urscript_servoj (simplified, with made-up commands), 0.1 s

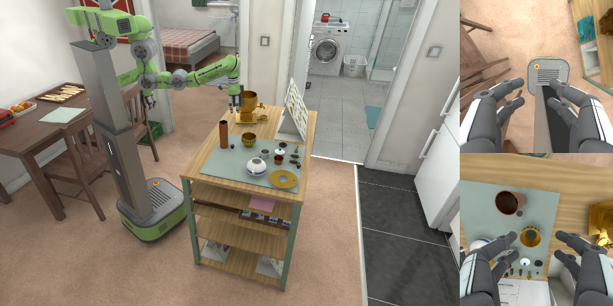R joints 54 -2 82 34 125 141 40, 356 -590 1105, 4 -7 -100, 86 51 0, 62, tips 19 -39 147, 18 39 146, -18 39 146, -18 -39 146. L joints -22 -52 39 118 132 131 -116, 236 134 940, 0 0 -100, 0 -100 0, 40, tips 18 28 146, 18 -28 146, -18 -28 146, -18 28 146. Torso joints 840. Base. Camera -721 -1493 1794, 61 54 -58, 66 -76 -2
right: servoj([0.9507, -0.0377, 1.4367, 0.5931, 2.1751, 2.4608, 0.6980])
right: rq_move(130)
right: set_thumb([0.019, -0.039, 0.147])
right: set_index([0.018, 0.039, 0.146])
right: set_middle([-0.018, 0.039, 0.146])
right: set_ring([-0.018, -0.039, 0.146])
left: servoj([-0.3799, -0.9124, 0.6783, 2.0512, 2.3094, 2.2891, -2.0240])
left: rq_move(174)
left: set_thumb([0.018, 0.028, 0.146])
left: set_index([0.018, -0.028, 0.146])
left: set_middle([-0.018, -0.028, 0.146])
left: set_ring([-0.018, 0.028, 0.146])
set_torso([0.840])
set_base([0.000, 0.000, 0.0000])

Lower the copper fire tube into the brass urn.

right: servoj([0.9743, -0.1132, 1.4708, 0.6364, 2.1831, 2.4564, 0.6752])
right: set_thumb([0.019, -0.039, 0.146])
left: servoj([-0.3812, -0.9147, 0.6772, 2.0546, 2.3102, 2.2876, -2.0217])
left: set_index([0.018, -0.027, 0.146])
left: set_middle([-0.018, -0.027, 0.146])
left: set_ring([-0.018, 0.027, 0.146])
